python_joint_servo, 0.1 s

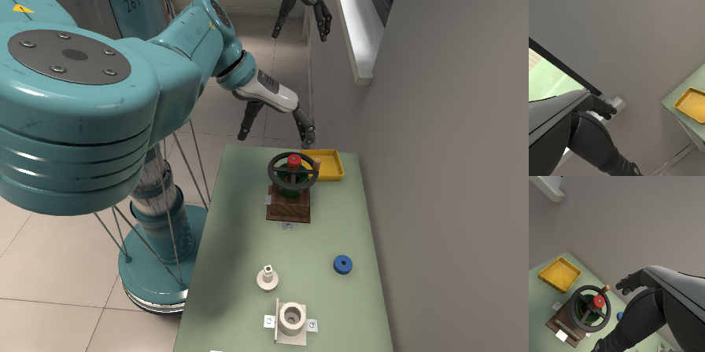R joints 82 48 -104 137 31 -84 97, 379 -157 1018, 0 0 -100, 100 0 0, 96, tips 15 -12 123, 24 105 124, 6 106 125. L joints 57 45 -61 132 36 -97 70, 422 164 1075, 0 0 -100, -100 0 0, 96, tips 15 12 123, 21 -106 124, 4 -106 125. Torso joints 418. Base. Camera 386 -591 1387, -3 67 -74, 100 8 2
right.servo_j([1.427, 0.836, -1.810, 2.397, 0.540, -1.471, 1.699])
right.gripper.move(0.096)
right.move_thumb(0.015, -0.012, 0.123)
right.move_index(0.024, 0.105, 0.124)
right.move_middle(0.006, 0.106, 0.125)
left.servo_j([0.999, 0.782, -1.060, 2.307, 0.631, -1.698, 1.221])
left.gripper.move(0.096)
left.move_thumb(0.015, 0.012, 0.123)
left.move_index(0.021, -0.106, 0.124)
left.move_middle(0.004, -0.106, 0.125)
torso.move(0.418)
base.move(0.000, 0.000, 0.000)

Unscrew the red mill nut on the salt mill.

right.servo_j([1.477, 0.779, -1.857, 2.374, 0.572, -1.526, 1.824])
right.gripper.move(0.083)
right.move_thumb(0.015, -0.002, 0.124)
right.move_index(0.024, 0.091, 0.126)
right.move_middle(0.006, 0.095, 0.125)
left.servo_j([1.002, 0.782, -1.058, 2.307, 0.635, -1.700, 1.220])
torso.move(0.416)
